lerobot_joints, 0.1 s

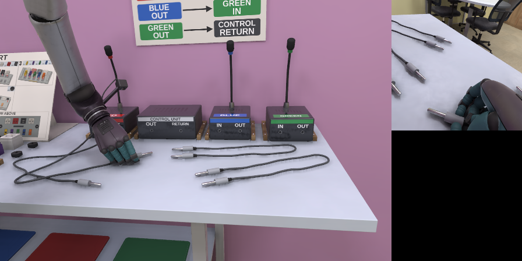R joints 8 80 19 70 113 -72 11, 575 -123 -4, 29 -33 -90, -75 -66 0, 1, tips 18 34 105, 19 57 107, 7 44 71, -10 40 63, -21 39 57. Torso joints 761. Base. Camera -102 -515 328, 90 30 -32, 30 -95 -5
{"j1.pos": 8.4, "j2.pos": 79.7, "j3.pos": 19.1, "j4.pos": 69.7, "j5.pos": 113.4, "j6.pos": -72.0, "j7.pos": 11.4, "grip.pos": 1, "thumb_x.pos": 17.7, "thumb_y.pos": 34.2, "thumb_z.pos": 105.2, "index_x.pos": 18.6, "index_y.pos": 57.0, "index_z.pos": 106.6, "middle_x.pos": 6.5, "middle_y.pos": 43.6, "middle_z.pos": 70.9, "ring_x.pos": -9.6, "ring_y.pos": 40.1, "ring_z.pos": 63.0, "little_x.pos": -20.8, "little_y.pos": 39.0, "little_z.pos": 56.5, "t1.pos": 761.4, "forward.pos": 0.0, "left.pos": 0.0, "turn_left.pos": 0.0}

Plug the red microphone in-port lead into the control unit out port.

{"j1.pos": 8.4, "j2.pos": 79.7, "j3.pos": 19.1, "j4.pos": 69.7, "j5.pos": 113.4, "j6.pos": -72.0, "j7.pos": 11.4, "grip.pos": 0, "thumb_x.pos": 18.7, "thumb_y.pos": 40.2, "thumb_z.pos": 103.2, "index_x.pos": 20.6, "index_y.pos": 50.0, "index_z.pos": 103.6, "middle_x.pos": 6.5, "middle_y.pos": 43.6, "middle_z.pos": 68.5, "ring_x.pos": -9.7, "ring_y.pos": 40.2, "ring_z.pos": 60.6, "little_x.pos": -20.0, "little_y.pos": 40.0, "little_z.pos": 54.0, "t1.pos": 761.3, "forward.pos": 0.2, "left.pos": 0.0, "turn_left.pos": 0.0}
